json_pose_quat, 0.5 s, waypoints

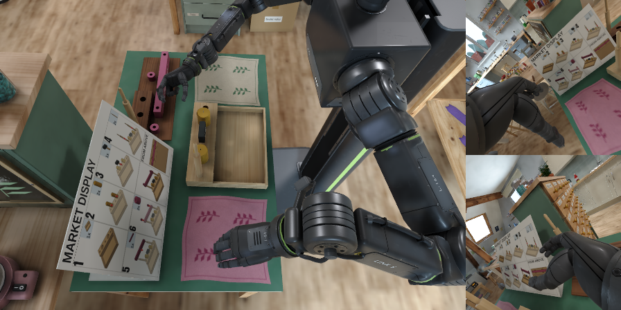R 514 -18 944, 2 98 -17, 100 -2 -1, 48, tips 12 9 105, 20 69 105, 5 70 105, -8 33 55, -18 32 49. L 343 453 1085, 0 0 -100, -100 0 0, 81, tips 13 10 103, 18 -89 104, 3 -90 105, -11 -90 102, -24 -88 86. Base. Camera 397 559 1644, -6 -47 -88, -100 6 4
{"right": {"position": [0.514, -0.018, 0.944], "rotation": [0.451, -0.549, -0.534, -0.458], "gripper": 0.048, "thumb": [0.012, 0.009, 0.105], "index": [0.020, 0.069, 0.105], "middle": [0.005, 0.070, 0.105], "ring": [-0.008, 0.033, 0.055], "little": [-0.018, 0.032, 0.049]}, "left": {"position": [0.343, 0.453, 1.085], "rotation": [0.001, 0.707, -0.707, 0.000], "gripper": 0.081, "thumb": [0.013, 0.010, 0.103], "index": [0.018, -0.089, 0.104], "middle": [0.003, -0.090, 0.105], "ring": [-0.011, -0.090, 0.102], "little": [-0.024, -0.088, 0.086]}, "base": [0.000, 0.000, 0.000]}

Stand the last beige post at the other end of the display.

{"right": {"position": [0.660, -0.055, 0.924], "rotation": [0.458, -0.535, -0.551, -0.448], "thumb": [0.012, 0.009, 0.104], "little": [-0.018, 0.032, 0.050]}, "left": {"position": [0.344, 0.453, 1.085], "rotation": [0.002, 0.707, -0.707, 0.001]}}
